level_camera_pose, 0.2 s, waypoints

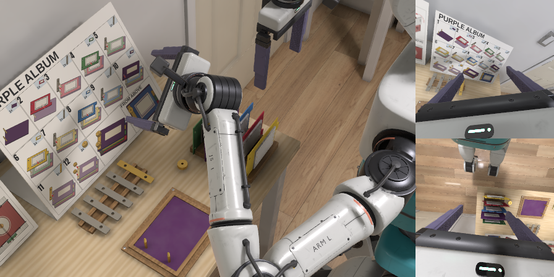R 150 828 880, 0 100 0, -59 0 -80, 128. L -118 801 784, -53 57 63, 35 -53 77, 128. Base. Camera 1915, 0 77 63, 100 0 0
R537707470500600500441500420128 L470700446447557563535447577128 B500500500

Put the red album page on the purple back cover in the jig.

L470710443460577549511451586128
